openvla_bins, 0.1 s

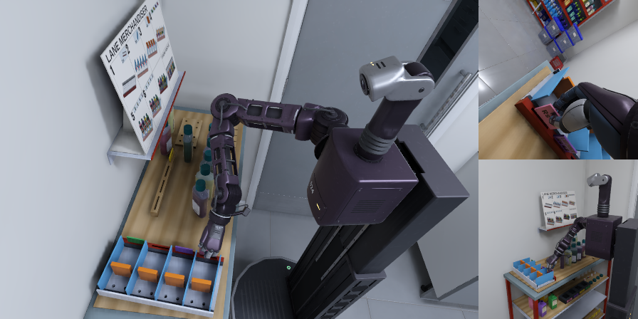R -94 283 919, -37 62 69, -8 72 -69, 0, tips 13 33 104, 20 45 105, 5 45 105, -8 36 47, -19 35 42. Base. Camera 954, 12 -67 -73

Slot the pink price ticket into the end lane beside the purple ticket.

128 129 129 126 128 129 0 128 128 128 128 128 128 128 128 128 128 128 128 128 128 128 128 128 128
